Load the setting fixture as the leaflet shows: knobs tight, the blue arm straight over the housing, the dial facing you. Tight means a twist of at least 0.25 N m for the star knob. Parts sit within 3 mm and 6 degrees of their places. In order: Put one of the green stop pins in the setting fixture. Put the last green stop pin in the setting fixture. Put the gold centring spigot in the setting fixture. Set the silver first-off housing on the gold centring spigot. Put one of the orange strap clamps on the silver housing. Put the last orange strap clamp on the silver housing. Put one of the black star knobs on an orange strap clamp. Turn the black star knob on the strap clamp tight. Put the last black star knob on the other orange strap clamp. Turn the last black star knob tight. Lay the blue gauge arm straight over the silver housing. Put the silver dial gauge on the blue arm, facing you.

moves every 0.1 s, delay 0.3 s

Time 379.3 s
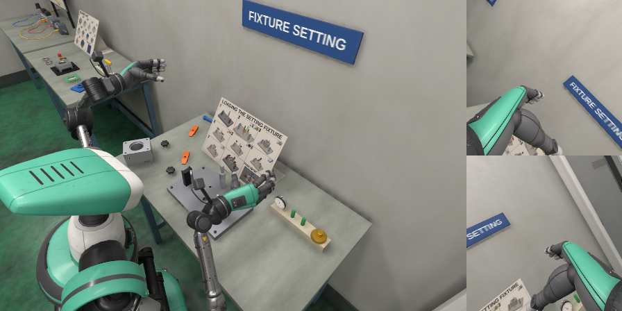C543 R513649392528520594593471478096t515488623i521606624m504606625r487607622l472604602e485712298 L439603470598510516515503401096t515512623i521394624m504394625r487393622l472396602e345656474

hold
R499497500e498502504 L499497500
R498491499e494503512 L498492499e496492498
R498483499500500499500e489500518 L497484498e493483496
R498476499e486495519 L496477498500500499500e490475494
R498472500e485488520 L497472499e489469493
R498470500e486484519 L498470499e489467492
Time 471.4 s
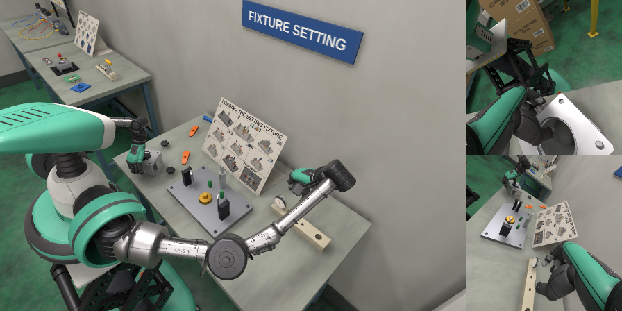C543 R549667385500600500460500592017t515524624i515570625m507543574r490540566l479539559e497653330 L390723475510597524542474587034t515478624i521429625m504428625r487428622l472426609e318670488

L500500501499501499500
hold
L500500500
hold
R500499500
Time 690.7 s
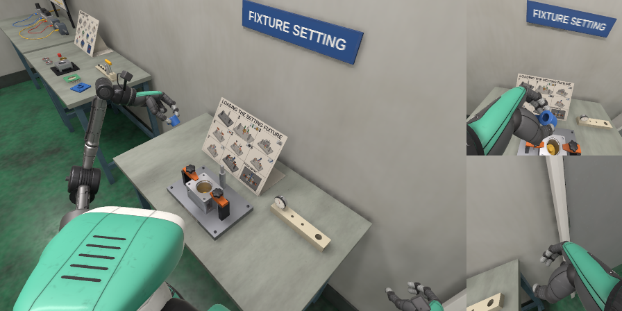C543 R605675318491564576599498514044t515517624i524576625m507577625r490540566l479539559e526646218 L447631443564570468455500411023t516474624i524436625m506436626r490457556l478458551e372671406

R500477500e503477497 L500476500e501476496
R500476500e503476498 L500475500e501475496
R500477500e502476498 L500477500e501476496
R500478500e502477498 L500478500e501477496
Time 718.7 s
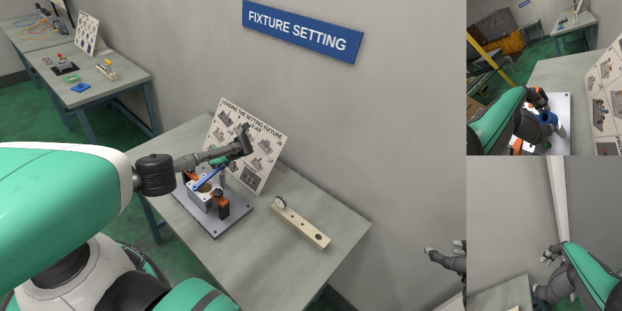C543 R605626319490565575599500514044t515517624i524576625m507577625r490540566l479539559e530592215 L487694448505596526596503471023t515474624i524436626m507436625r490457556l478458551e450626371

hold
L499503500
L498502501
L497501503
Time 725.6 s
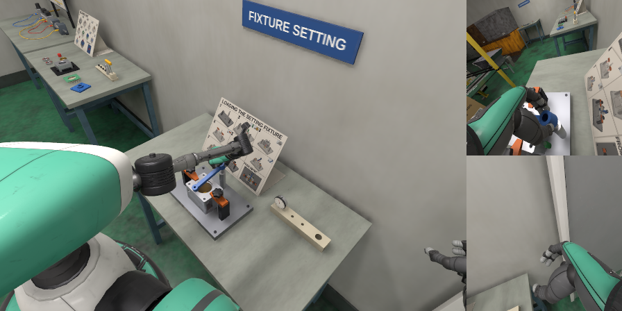C543 R605626319490565575599500514044t515517624i524576625m507577625r490540566l478539559e530592215 L487693448505596526596503471023t516474624i523436625m506436625r490457556l478458551e449627372

hold
Lt503467487
hold
hold
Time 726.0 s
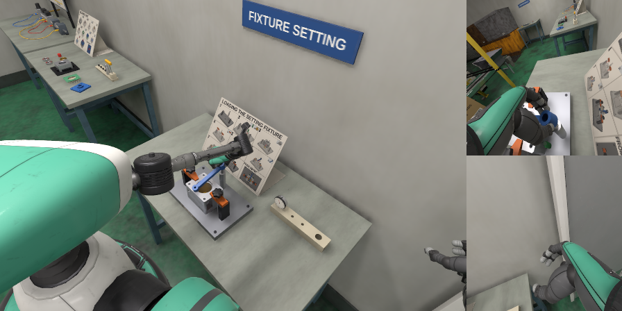C543 R605626319490565575599500514044t515517624i524576625m507577625r490540566l479539559e530591215 L487693448505596526596503471023t516474624i523436625m506436625r490457556l478458551e448627373

L499501501
L500501502502500500500e491507508
L500502503503500500500e486510510
L501502503503500500500e493506504
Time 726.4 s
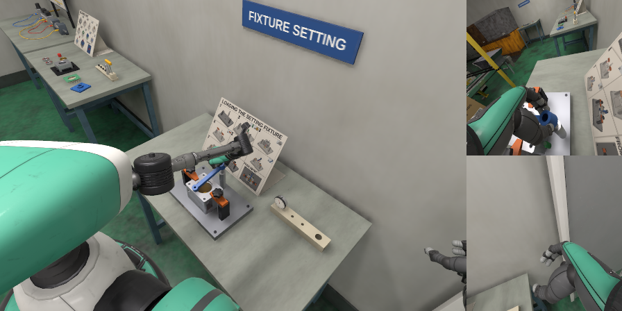C543 R605626319490565575599500514044t515517624i524576625m507577625r490540566l479539559e530591215 L487693448505596526596503471023t515474624i523436625m506436625r490457556l478458551e448627373

L501503503502500499500e504499495
L501504504502500499500e508496491
L501505503502500500500e507496491
L500506502502500500500e505499493
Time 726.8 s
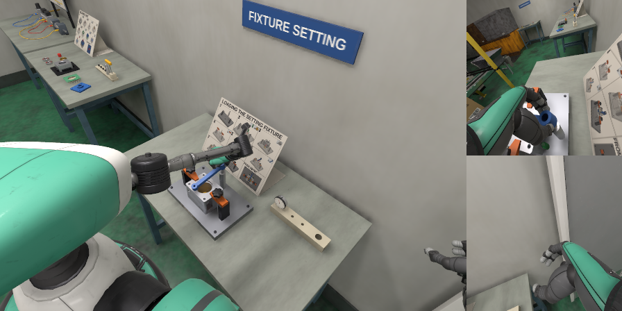C543 R605625318490565575599500514044t515517624i524576625m507577625r490540566l479539559e530592215 L488694449506595530596503471023t515474624i522436625m506436625r490457556l478458551e446629375

L499508501e503502494
L499507501e501501495
Le500502497
L499506501500500500500e498502498
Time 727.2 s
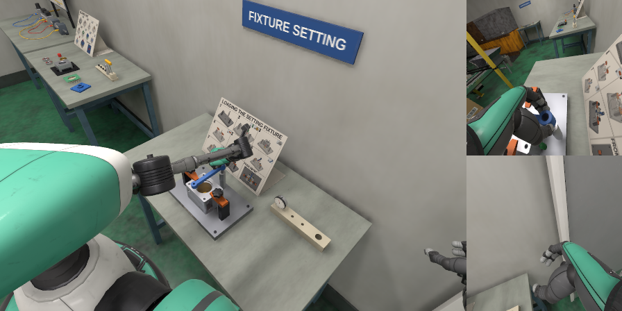C543 R605626318490565575599500514044t515517624i524576625m507577625r490540566l479539559e530592215 L488695449506595531596503471023t514474624i522436625m506436625r490457556l478458551e448628373

L499504501e498502498
Le498501499
hold
hold
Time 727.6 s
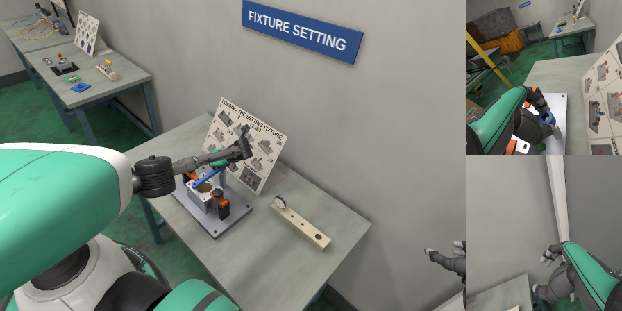C543 R605625318490565575599500514044t515517624i524576625m507577625r490540566l479539559e530592215 L488696449507594532596503471023t516474624i522436625m506436625r490457556l478458551e449628372

hold
Lm500515494
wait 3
L500505501e494503504
L500507502502500500500e487510510
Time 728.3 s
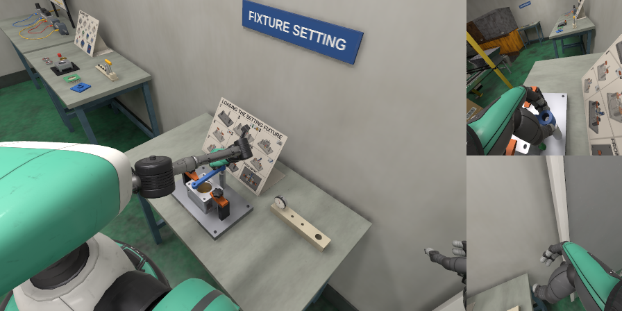C543 R605626318490565575599500514044t515517624i524576625m507577625r490540566l479539559e530592215 L488696449507594532596503471023t516475624i522436625m507436625r490457556l478458551e449628372

L499509501503500499500e479518516
L499509500503501499500e480517515
L499509500502500499500e487510507
L499510501502500499500e495506501
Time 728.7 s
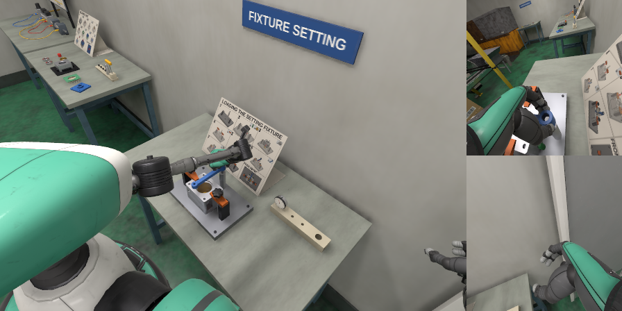C543 R605626318490565575599500514044t515517624i524576625m507577625r490540566l479539559e530592215 L488697449507594534596503471023t515475624i522436625m507436625r490457556l478458551e447630374

L499509501502500499500t502467487i499516494m499514495e498505500
L499508501502500499500e497503499
L499508500502500499500
L499508500502500500500
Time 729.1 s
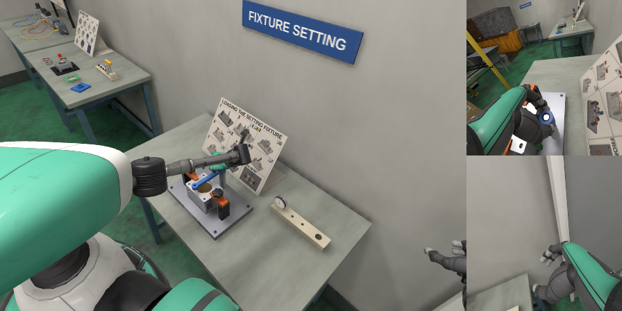C543 R605626319490565575599500514044t515517624i524576625m507577625r490540566l479539559e530592215 L488699449508593536596503471024t516475624i523436625m507436625r490457556l478458551e442634377

L499508501
L499507501501500500500
L499506500501500499500
L500500501500500500500
